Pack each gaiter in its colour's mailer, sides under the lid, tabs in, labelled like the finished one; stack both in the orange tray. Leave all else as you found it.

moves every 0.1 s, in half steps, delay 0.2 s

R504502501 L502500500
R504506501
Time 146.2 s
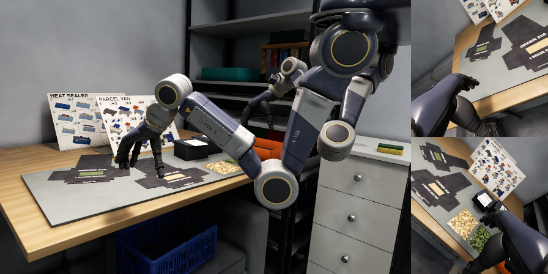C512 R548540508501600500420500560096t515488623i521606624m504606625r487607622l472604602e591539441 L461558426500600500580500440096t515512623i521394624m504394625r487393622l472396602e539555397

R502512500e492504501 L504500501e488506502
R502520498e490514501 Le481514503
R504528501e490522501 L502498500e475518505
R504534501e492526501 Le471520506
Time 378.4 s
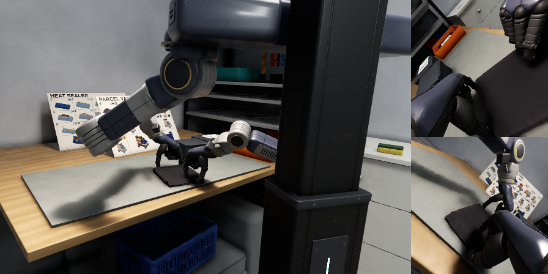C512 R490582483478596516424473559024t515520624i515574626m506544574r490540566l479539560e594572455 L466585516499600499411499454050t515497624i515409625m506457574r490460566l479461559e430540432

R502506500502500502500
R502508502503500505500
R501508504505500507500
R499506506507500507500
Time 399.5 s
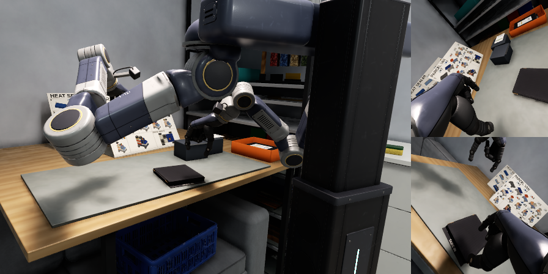C512 R495558478486599507412485544035t515512624i515581625m506544574r490540566l479539560e578560497 L433535478502599517488517402050t515498624i515409625m506457574r490460566l479461559e446530379

B506452575
B507451578
B507451579
B507452578
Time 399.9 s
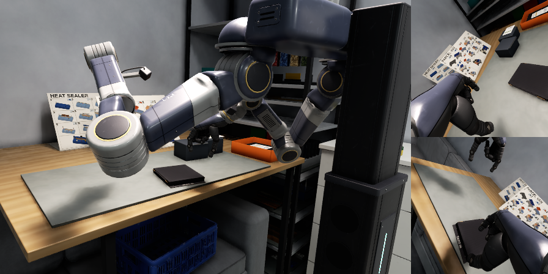C512 R498558474485599504404485523035t515512624i515581625m506544574r490540566l479539560e575560512 L438535460498599517510517402050t515498624i515409625m506457574r490460566l479461559e474530367

B506453576
B506455573
B506457568
B505461562
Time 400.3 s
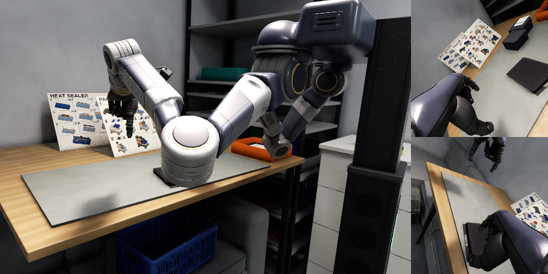C512 R502558471485599500401485499035t515512624i515581625m506544574r490540566l479539560e568560526 L448535444494599516533517407050t515498624i515409625m506457574r490460566l479461559e504530361

B504465555
B503470548
B502476539
B502482530
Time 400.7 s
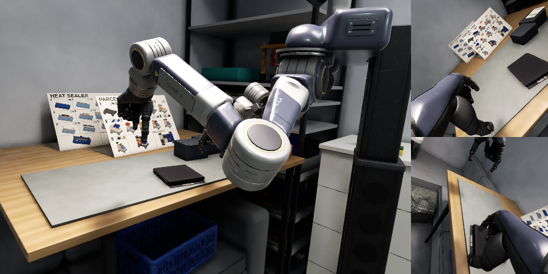C512 R507558470485599497403485480035t515512624i515581625m506544574r490540566l479539560e562560535 L459535432491599515551517416050t515498624i515409625m506457574r490460566l479461559e527530361

B501487520
B501493510
hold
hold
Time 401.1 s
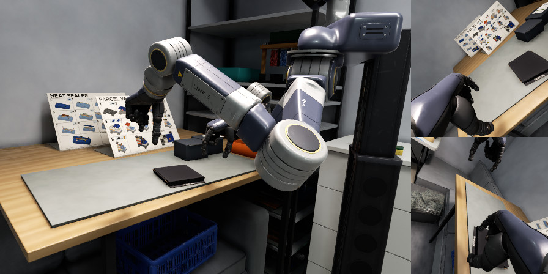C512 R508558469485599496405485473035t515512624i515581625m506544574r490540566l479539560e559560538 L463535428490599514557517419050t515498624i515409625m506457574r490460566l479461559e536530362

hold
hold
hold
hold
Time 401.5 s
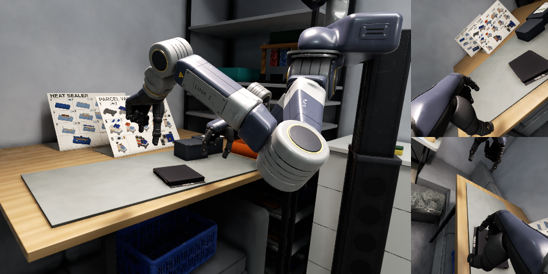C512 R508558469485599496405485473035t515512624i515581625m506544574r490540566l479539560e559560538 L463535428490599514557517419050t515498624i515409625m506457574r490460566l479461559e536530362

hold
hold
hold
Re485488508
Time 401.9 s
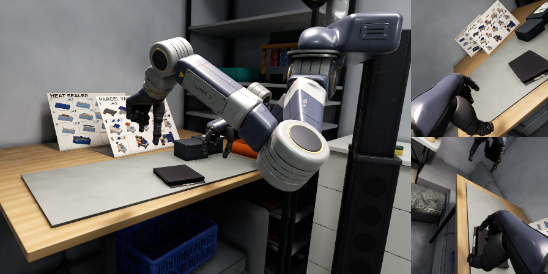C512 R508558469485599496405485473035t515512624i515581625m506544574r490540566l479539560e559560538 L463535428490599514557517419050t515498624i515409625m506457574r490460566l479461559e536530362

Re471474522
Re463464531
Re461458533
Re466460528
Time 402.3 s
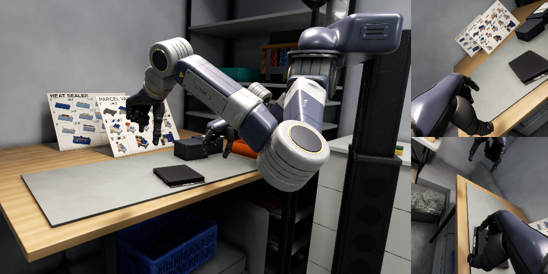C512 R508558469485599496405484473035t515512624i515581625m506544574r490540566l479539560e555556542 L463535428490599514557517419050t515498624i515409625m506457574r490460566l479461559e536530362

hold
hold
R510502546497496506500t500502500i500498500
R514502591495492509500t500510500i500490500
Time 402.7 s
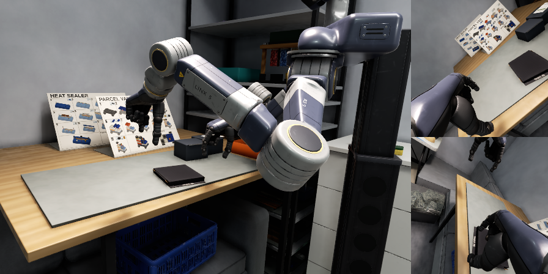C512 R508558469485599496405485473035t515512624i515581625m506544574r490540566l479539560e551552546 L463535428490599514557517419050t515498624i515409625m506457574r490460566l479461559e536530362

R518502605492490511500t500512500i500488500e629548562
R516502601494492511500t500504500i500495500e647558518
R513502593494494511500t500511498i501489498m500500499r500500499l500500499e645556476
R512504585497494510500t500502500i500497500m499500500r501500500l500501500e628548447
